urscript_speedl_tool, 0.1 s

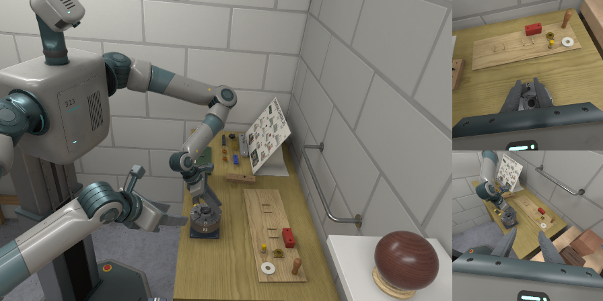R -86 648 665, 49 64 59, 77 0 -64, 60. L 46 926 1004, 57 82 1, 1 1 -100, 33. Camera 1043, 5 54 84, 100 -8 0

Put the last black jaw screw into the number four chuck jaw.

speedl(in_tool([-0.004, 0.001, -0.004, 0.00, 0.00, 0.00]), a=5) # right
rq_move(136) # right
speedl(in_tool([0.131, -0.113, 0.020, -0.52, -0.14, 0.31]), a=5) # left
rq_move(173) # left
